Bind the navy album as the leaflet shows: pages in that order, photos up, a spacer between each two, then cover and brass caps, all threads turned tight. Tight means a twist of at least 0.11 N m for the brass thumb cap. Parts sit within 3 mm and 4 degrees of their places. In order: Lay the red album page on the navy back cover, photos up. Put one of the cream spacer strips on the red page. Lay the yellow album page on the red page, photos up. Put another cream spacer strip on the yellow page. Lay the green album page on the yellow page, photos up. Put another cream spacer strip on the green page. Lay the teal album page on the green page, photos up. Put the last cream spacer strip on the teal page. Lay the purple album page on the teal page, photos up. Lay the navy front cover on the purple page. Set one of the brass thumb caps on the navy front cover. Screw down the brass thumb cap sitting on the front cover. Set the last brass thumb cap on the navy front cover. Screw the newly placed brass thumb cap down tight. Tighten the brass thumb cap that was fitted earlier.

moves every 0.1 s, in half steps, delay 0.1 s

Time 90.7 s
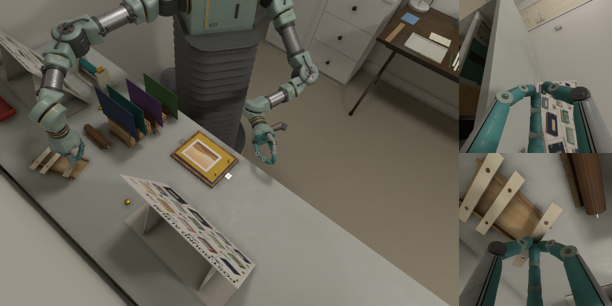C555 R393729390499600501599501487002t500486646i504510645m497499641e394658459 L568721395525508403515401496008t500521647i507497646m493497646e609699493

R586478496502446500500
R588480496502446500500
R588480498502448500500
R588480498502448500500
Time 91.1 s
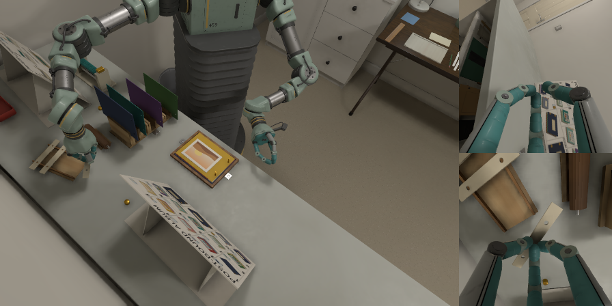C555 R408726388498600501598502519002t500486646i504510645m497499641e396657457 L568721395525508403515401496008t500521647i507497646m493497646e609699493

R588482500502448500500
R588482500502446500500
R588482502502446500500
R590484502502446500500
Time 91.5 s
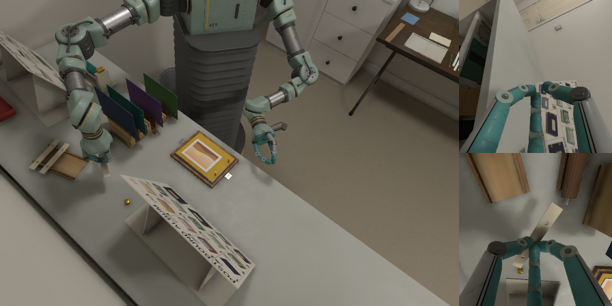C555 R421724388497600502589501545002t500486646i504510645m497499641e399656453 L568721395525508403515401496008t500521647i507497646m493497646e609699493

R590484502502448498500
R592484504502448498500
R590486504502448498500
R592486506502448498500
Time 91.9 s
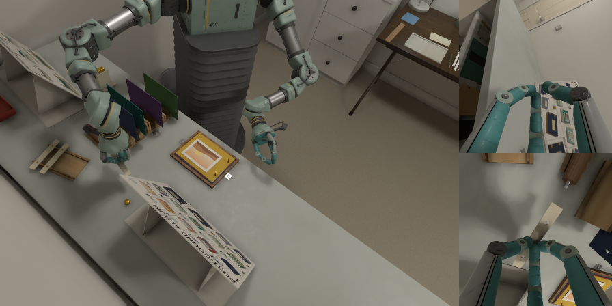C555 R435722388497600502573501568002t500486646i504510645m497499641e404656449 L568721395525508403515401496008t500521647i507497646m493497646e609699493

R592486506502448498500
R594488508502446498500
R594488508502446498500
R594488508500446500500
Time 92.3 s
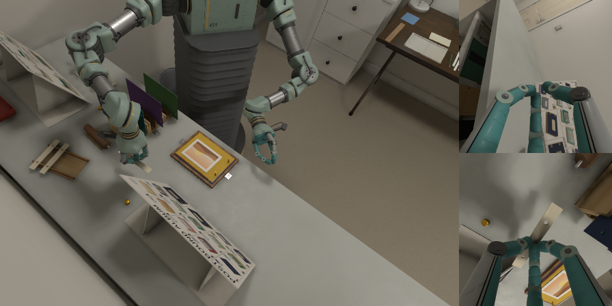C555 R449720388497600503551499586002t500486646i504510645m497499641e410655444 L568721395525508403515401496008t500521647i507497646m493497646e609699493

R596490509500448498500e554488469
R596492511500448498500e560492465
R596492511500448498500e560488467
R596494511500448498500e562496469
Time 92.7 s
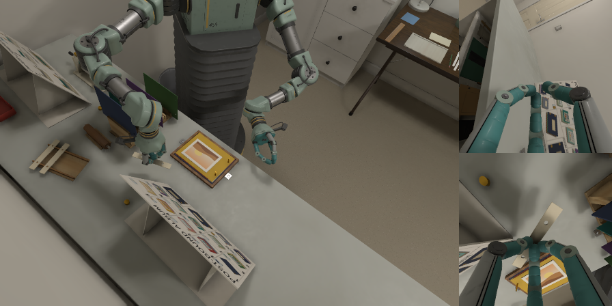C555 R462719389497600503528498596002t500486646i504510645m497499641e417653440 L568721395525508403515401496008t500521647i507497646m493497646e609699493

R596494511500446498500
R598494511500446498500
R598496513500446498500
R600498513500448498500
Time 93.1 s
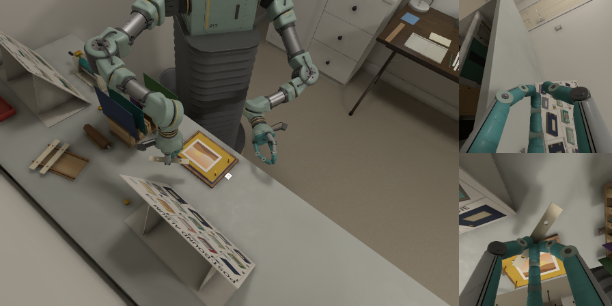C555 R478718390497600502497498600002t500486646i504510645m497499641e426652435 L569721395525508403515401496008t500521647i507497646m493497646e609700493

R600498513500448498500
R600500513500448498500
R598502513500448498500
R598502513498448496500
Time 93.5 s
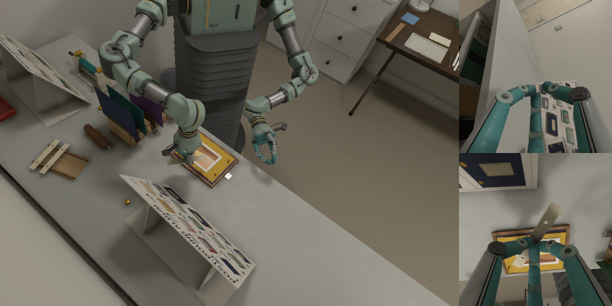C555 R493719392498600502469498595002t500486646i504510645m497499641e437652432 L568721395525508403515401496008t500521647i507497646m493497646e609700493

R600504513498448496500
R600504511498448496500
R600508511498448498500
R590512510498452498500
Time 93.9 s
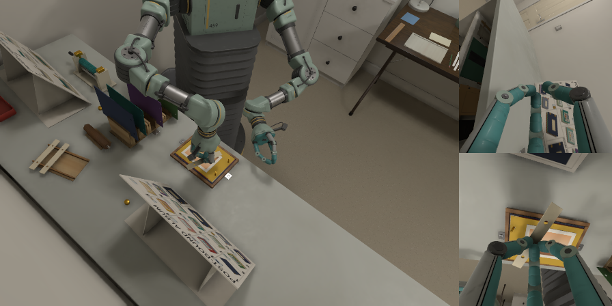C555 R508720393499600501444499583002t500486646i504510645m497499641e448652429 L568721395525508403515401496008t500521647i507497646m493497646e609700493

R578518510498458498500
R558526509498468498500
R540532506498478498500
R522530505
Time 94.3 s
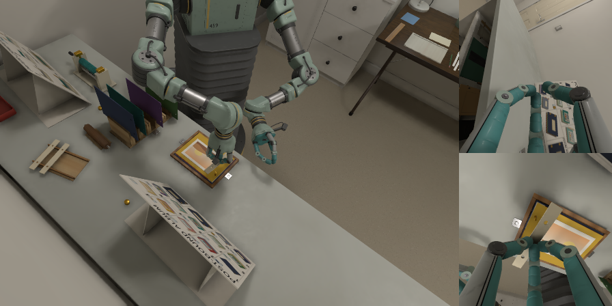C555 R521723394500600500426500567002t500486646i504510645m497499641e460653428 L569721395525508403515401496008t500521647i507497646m493497646e609700493

R508526502
hold
R500506502
hold
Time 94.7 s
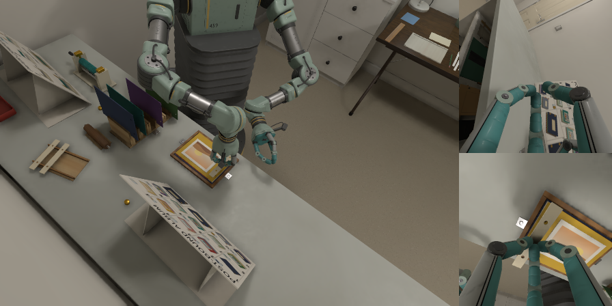C555 R524727394500600500422501563002t500486646i504510645m497499641e462656428 L569721395525508403515401496008t500521647i507497646m493497646e609700493

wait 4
R498498504
hold
hold
R498496502
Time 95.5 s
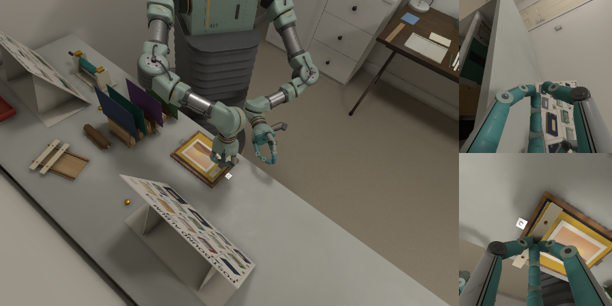C555 R524728394501600500423501563002t500486646i504510645m497499641e462656428 L569721395525508403515401496008t500521647i507497646m493497646e609700493

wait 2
R500498502
R500500504
R500504506500498502500
R500506510
R500508510500496502500
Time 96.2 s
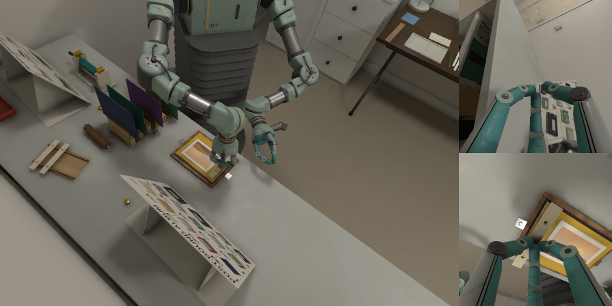C555 R524728394501600500422501563002t500486646i504510645m497499641e462657428 L569721395525508403515401496008t500521647i507497646m493497646e609700493

R500508508
R498510506
R498510504
R498512502
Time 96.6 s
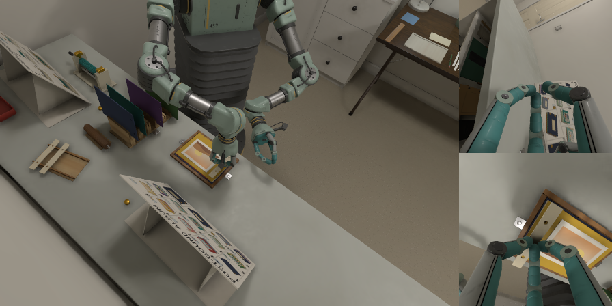C555 R524730395500600500421500562002t500486646i504510645m497499641e462657428 L569721395525508403515401496008t500521647i507497646m493497646e609700493

R500512502
R500512502
R500512504
R500510502
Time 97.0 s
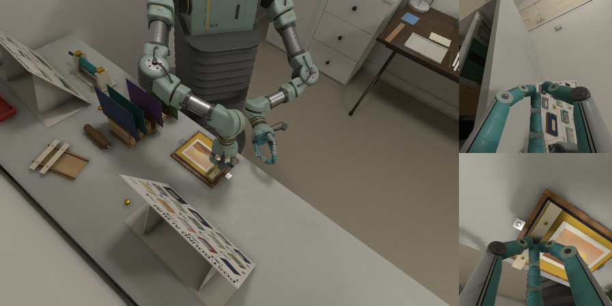C555 R524732395500600500421500562002t500487646i503510645m497499641e463659429 L569721395525508403515401496008t500521647i507497646m493497646e609700493

R500496504
hold
hold
hold
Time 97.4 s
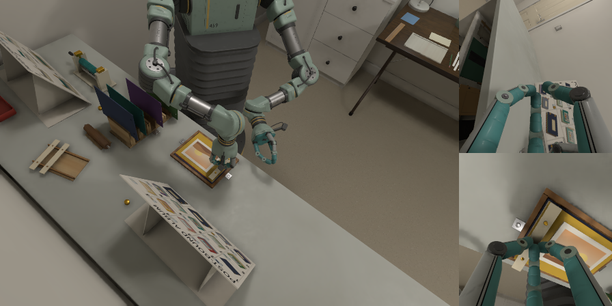C555 R524732395500600500421500562002t500487646i503510645m497499641e463659429 L569721395525508403515401496008t500521647i507497646m493497646e609700493

hold
hold
R500496502t500509496i492491494m502502500
Rt500501498i501497498m494506503
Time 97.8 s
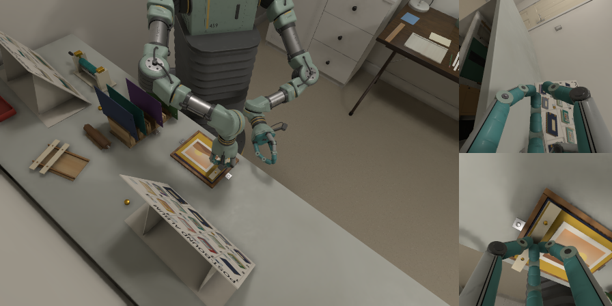C555 R524732395500600500421500562002t500487646i503510645m497499641e463659429 L569721395525508403515401496008t500521647i507497646m493497646e609700493

Rt500491500i513504501m484512505
Rt500485501i519507502m479514506
Rt500486501i519504502
hold
